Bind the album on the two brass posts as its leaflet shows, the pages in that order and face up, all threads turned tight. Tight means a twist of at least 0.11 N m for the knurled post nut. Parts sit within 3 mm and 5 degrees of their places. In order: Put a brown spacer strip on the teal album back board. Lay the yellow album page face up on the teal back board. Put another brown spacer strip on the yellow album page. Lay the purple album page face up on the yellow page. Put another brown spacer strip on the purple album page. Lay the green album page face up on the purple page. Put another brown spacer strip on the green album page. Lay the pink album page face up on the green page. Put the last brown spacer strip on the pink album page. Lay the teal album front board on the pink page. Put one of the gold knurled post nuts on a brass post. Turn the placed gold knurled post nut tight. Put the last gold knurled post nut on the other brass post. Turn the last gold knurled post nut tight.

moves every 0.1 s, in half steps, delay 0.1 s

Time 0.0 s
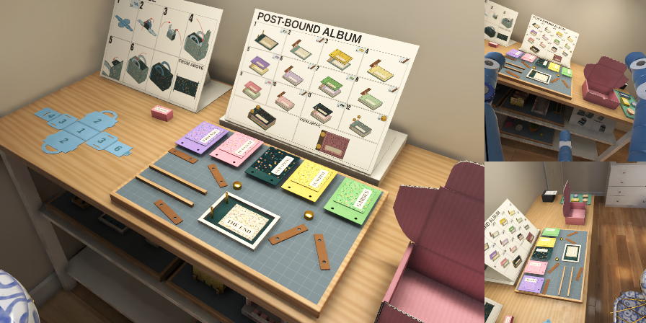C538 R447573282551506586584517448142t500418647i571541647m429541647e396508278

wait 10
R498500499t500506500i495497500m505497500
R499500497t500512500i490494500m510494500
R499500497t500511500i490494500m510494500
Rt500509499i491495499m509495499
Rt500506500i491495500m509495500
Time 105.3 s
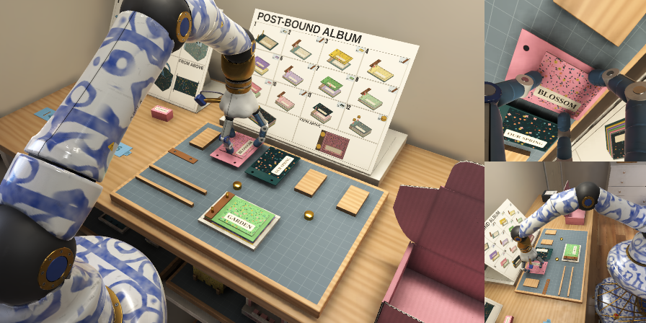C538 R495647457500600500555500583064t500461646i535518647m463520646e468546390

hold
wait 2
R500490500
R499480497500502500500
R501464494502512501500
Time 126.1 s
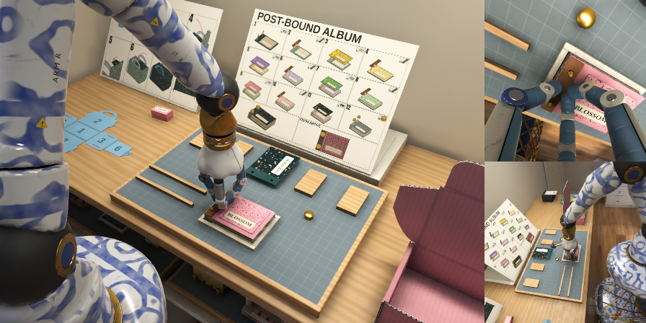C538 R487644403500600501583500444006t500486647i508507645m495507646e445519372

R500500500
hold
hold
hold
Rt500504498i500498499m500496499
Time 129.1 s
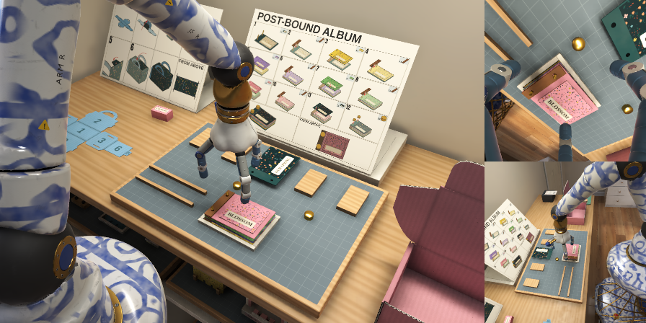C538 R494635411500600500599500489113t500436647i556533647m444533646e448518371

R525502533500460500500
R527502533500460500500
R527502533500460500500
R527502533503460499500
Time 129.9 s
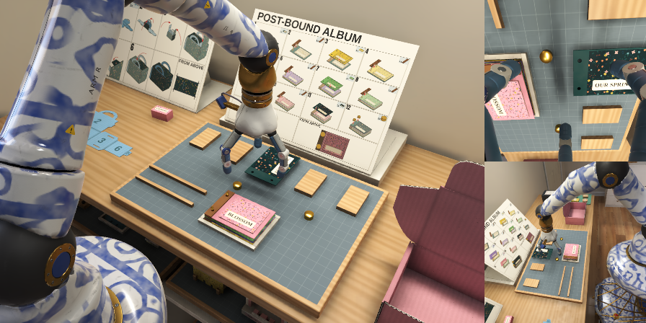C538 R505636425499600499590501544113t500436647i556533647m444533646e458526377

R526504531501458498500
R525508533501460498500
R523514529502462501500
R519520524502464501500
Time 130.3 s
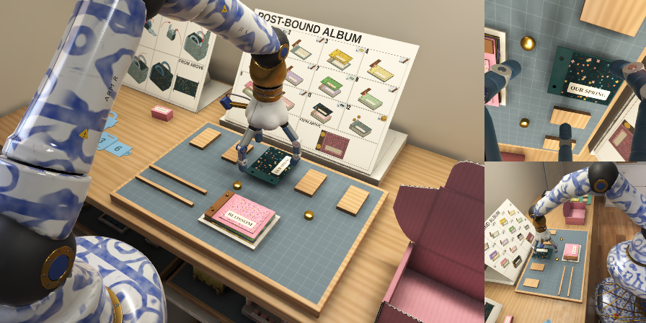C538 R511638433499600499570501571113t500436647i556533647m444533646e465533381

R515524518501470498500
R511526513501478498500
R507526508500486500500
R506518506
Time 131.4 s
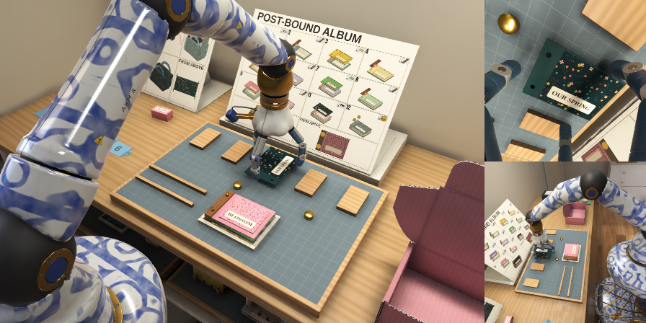C538 R513644436500600499556501583113t500436647i556533647m444533646e469538384

R503508499503500499500
R503510499
R500510500
R500510500
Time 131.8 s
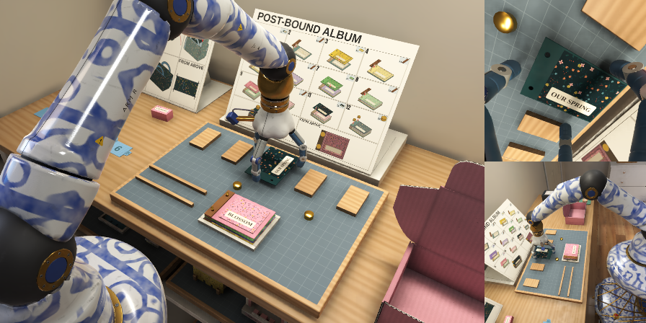C538 R514646436500600500556500583113t500436647i556533647m444533646e469539384

R500510500
R501510498
R500510500
R500508500
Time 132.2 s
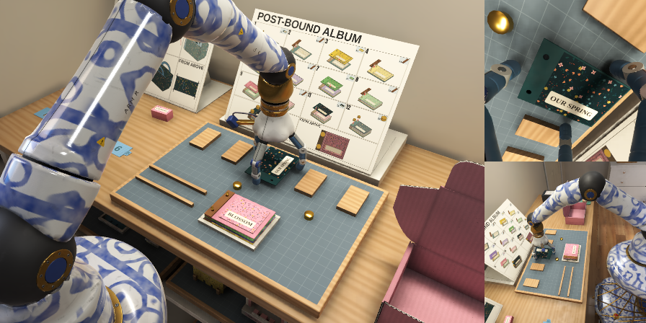C538 R514649436500600500556500583113t500436647i556533647m444533646e470540385

R500508500
R500510500
R500510500
R500500500t500499500
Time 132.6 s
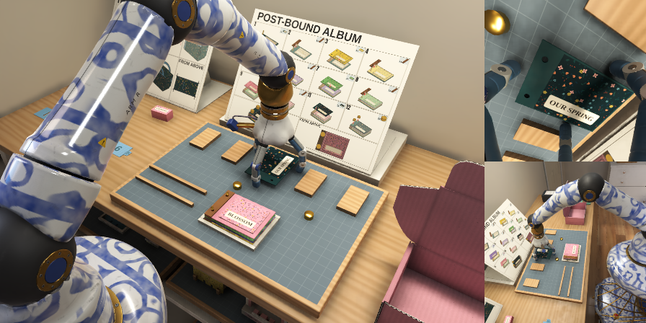C538 R514650436500600500556500583113t500435647i556532647m444533646e470541385

Rt500502501i495497501m505497501
Rt500506501i492495501m509494501
Ri491495501m508495501
Rt500506500
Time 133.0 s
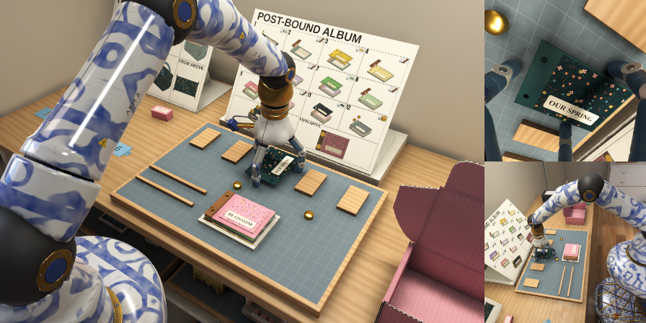C538 R514650436500600500556500583108t500437647i553531647m447530647e470541385

hold
Rt500501500i499499500m501500500
Rt500498500i500501500m499501500
Rt500497500i501501500m498502500
Rt500497500i502501500m497502500
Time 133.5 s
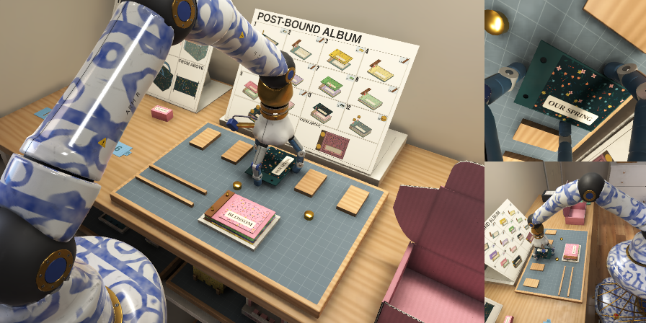C538 R514650436500600501556499583101t500440647i551529647m450529647e470541385

R501500498i502501500m496502500
Rt500498500i503502500
R500498500m497502500
R498492499
R498482499t500498499i503502499m498502499
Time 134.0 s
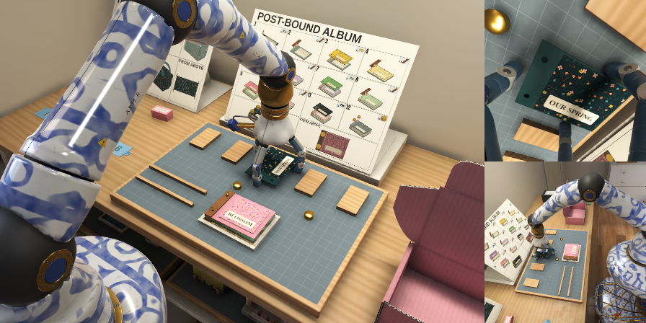C538 R514650436500600501556500583107t500438647i553530647m447531647e470541385

R498478499
R500484500498498499500
Rm499500500
R500498500500500500500
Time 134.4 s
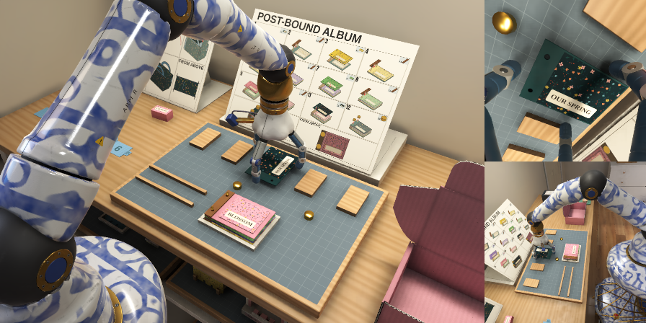C538 R514646436500600500556500583112t500436646i556532647m445532646e469539384

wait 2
R500502500
R500504500
R500508500
R500510500
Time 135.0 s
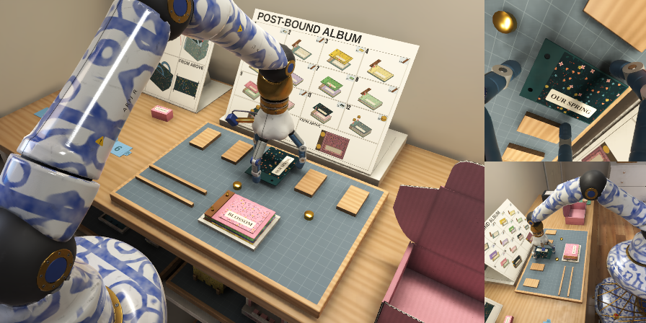C538 R514647436500600500556500583113t500436646i556532647m444532647e469539384

R500510500
R500508500
R500508500
R500508500
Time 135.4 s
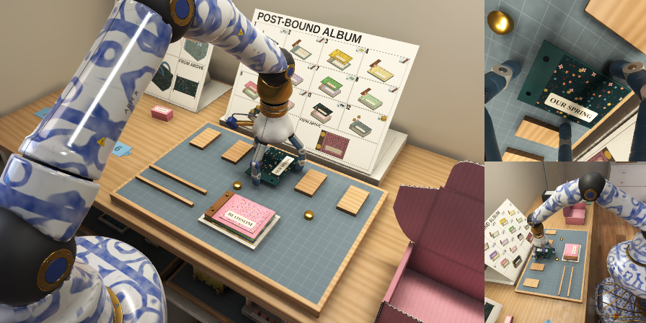C538 R514649436500600500556500583113t500436646i556532647m444532647e470540385

R500510500
R501510498
R501508498
R500500500
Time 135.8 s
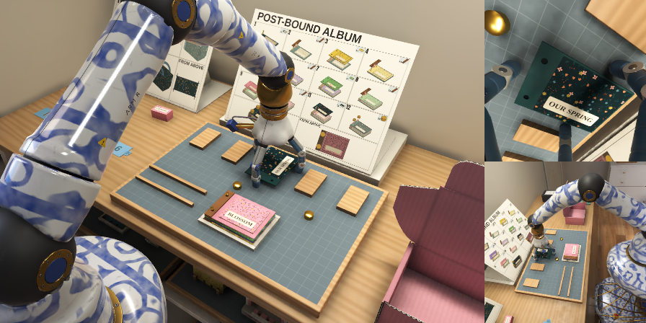C538 R514650436500600500556500583113t500436646i556532646m444532647e470541385

hold
hold
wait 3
R501498498t500502500i498499500m502499500
R501496498t500506500i495497500m504497500
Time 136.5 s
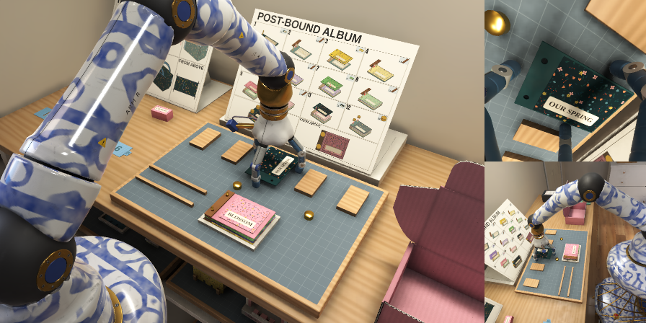C538 R514650436500600500556500583113t500436646i556532646m444532647e470541385

R500496500m504497500
Ri495497500m505497500
Ri495497500m505498500
Rt500501500i495497500m505498500
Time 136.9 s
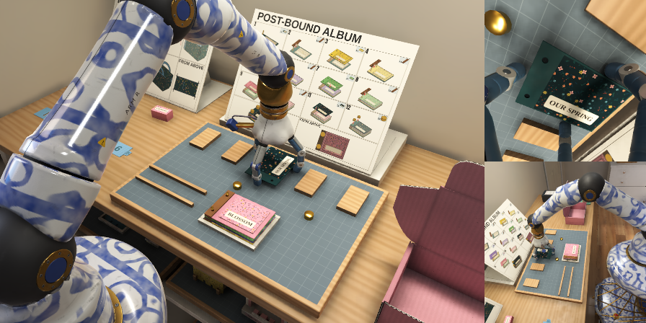C538 R514650436500600500556500583100t500441646i550529646m449529646e470541385

Rt500502500i499499500m501500500
Rt500503500
Rt500504500
Rt500504500
Rt500501500i495498500m504498500
Rt500504500i490495500m509494500
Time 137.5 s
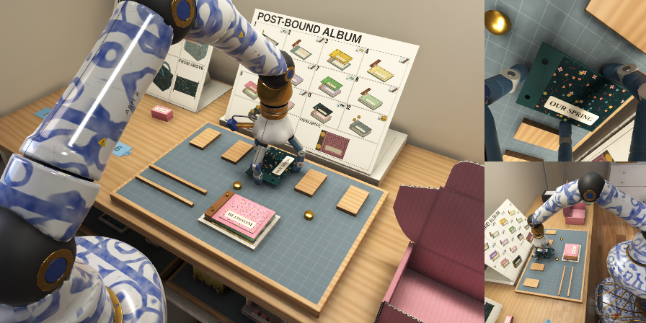C538 R514650436500600500556500583097t500445646i550528646m450529646e470541385

Rt500507501i486492500m514492500
Rt500508501i487493500
Rt500508500
Ri487495499m513495499
hold
R500494500500502500500
R500484500
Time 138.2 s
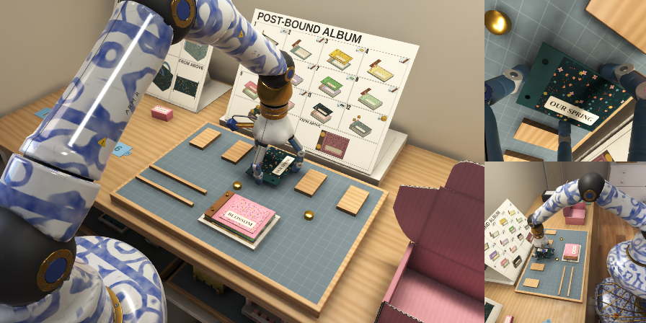C538 R514650436500600500556500583093t500446647i548526647m452527647e470541385

R499470497500510500500
R497460496500520500500
R493458487500534500500
R490460474500548500500
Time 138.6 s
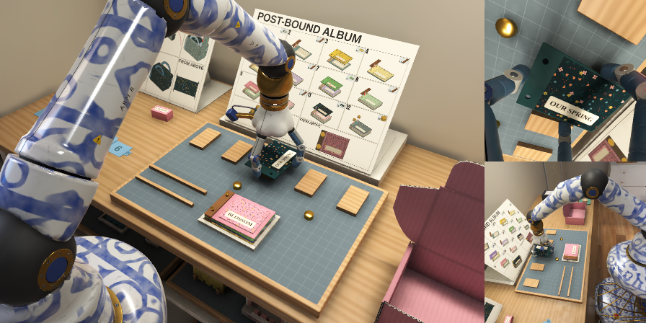C538 R513643435500600500564500577093t500446647i548526647m452527647e468538384

R482472458499556502500
R478488449499558502500
R477500443500558500500i486496499m514495499
R475502442500560500500
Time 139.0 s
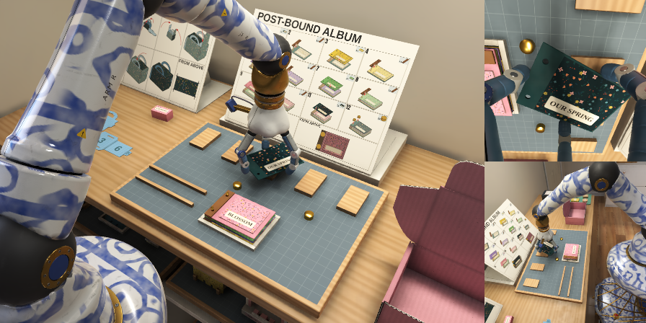C538 R510639426500600500590500544093t500446647i548526647m452527647e463530380

R477502443499560502500
R477504443499558502500
R477504443500558500500
R475502442500558500500m514496499
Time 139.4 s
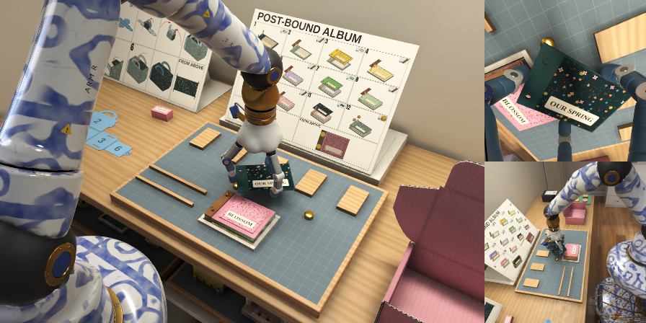C538 R505639414500600500600500501093t500447647i547527647m451527647e457524375

R476502445499558502500
R477502446499556502500
R481502453497548501500
R482502458497540501500
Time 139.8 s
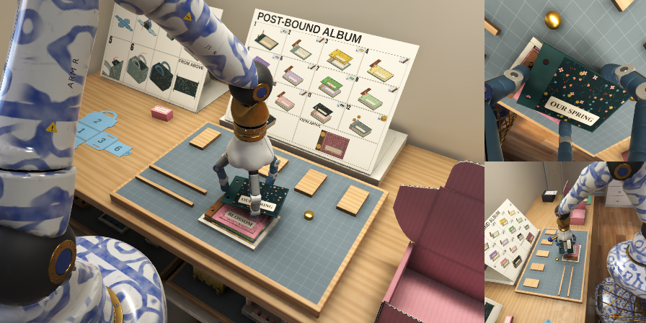C538 R500640402500600501592501460093t500447647i547527647m452528646e453519371

R486502467500528500500
R490502476500516500500
R493500487
R498500495497502501500
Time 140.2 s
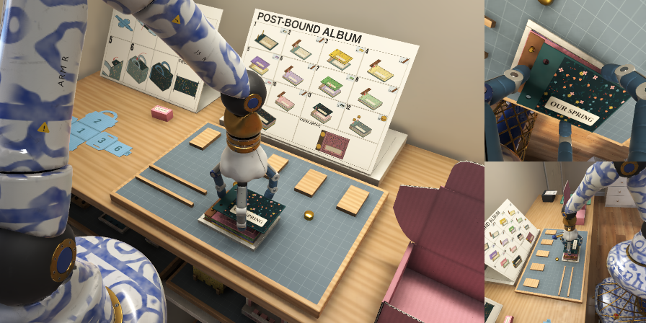C538 R497640396500600501583500444093t500447647i547527647m452528646e450517368

hold
R500500500
hold
R497500501
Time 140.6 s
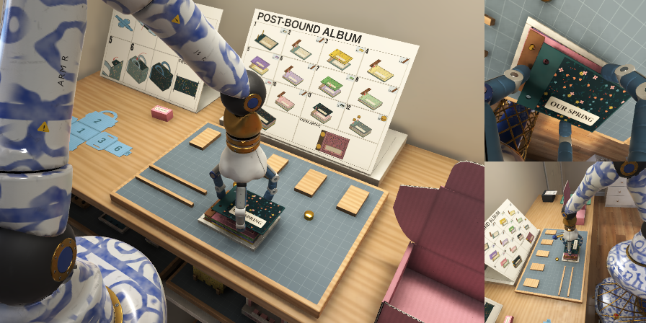C538 R497640395500600499583500444093t500447647i547527647m452528646e450517369

R495500504
R492500507
R492502507t500505499m515496499
R492502507
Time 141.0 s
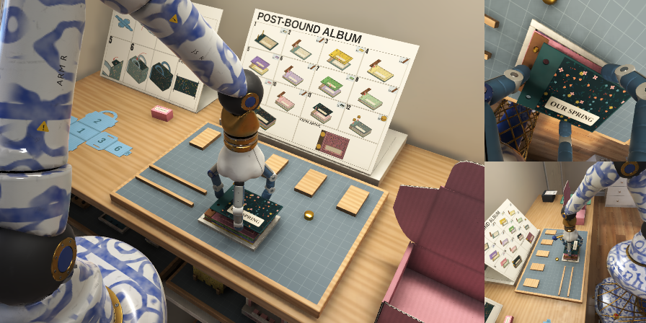C538 R496640396500600499583500444093t500447647i547527647m452528646e450517369

R493502505
R491502504
R491502504
R493502505
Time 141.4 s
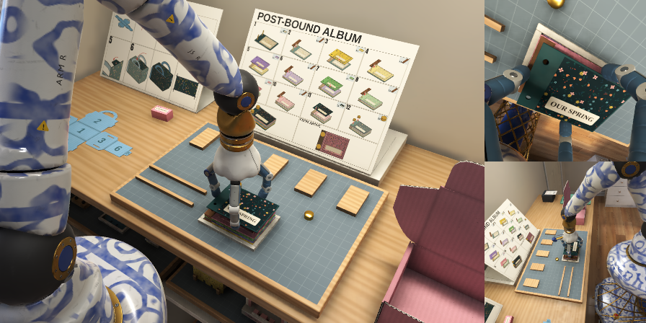C538 R494641397500600499583500444093t500447646i548527646m452528646e449517369

R495506504
R496508503
R499510502
R500510500
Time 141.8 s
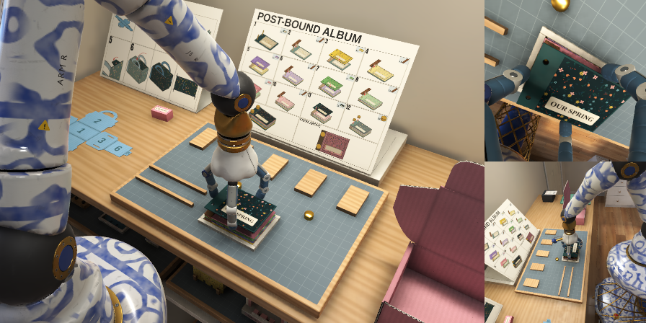C538 R493642398500600499583500444093t500447646i548527646m452528646e448518370

R500510500t500505500i486496499
R500510500
R500510500
R500510500i486497499
